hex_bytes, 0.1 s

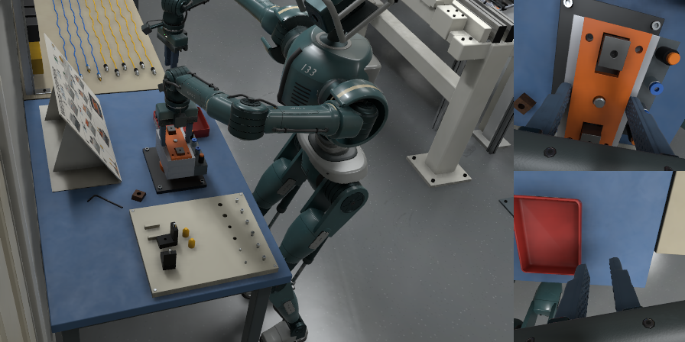R -144 991 1641, -1 100 -1, -60 0 80, 24. L -95 1060 1341, 1 100 0, 94 0 34, 63. Base. Camera 1155, 9 65 76, 99 -13 0

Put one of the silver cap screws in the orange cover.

800800800800800800C847EC8117808007FE7E66DE800800800
